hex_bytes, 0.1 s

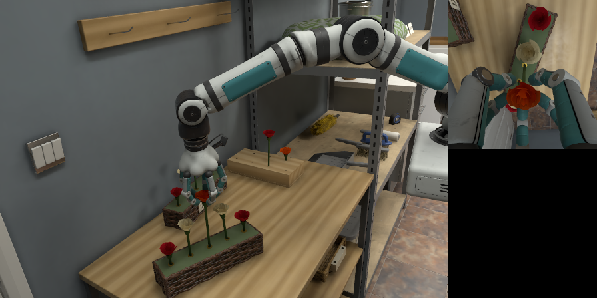R -92 495 833, 2 100 10, -9 10 -99, 40, tips 0 -28 146, 27 -8 147, 16 23 147, -16 23 146, -27 -8 146. Base. Camera 744, -3 40 91, 100 8 0

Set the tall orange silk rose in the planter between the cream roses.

7F88008397FA80A7FFD6A800800800800800800800800800800800800800800800800800800
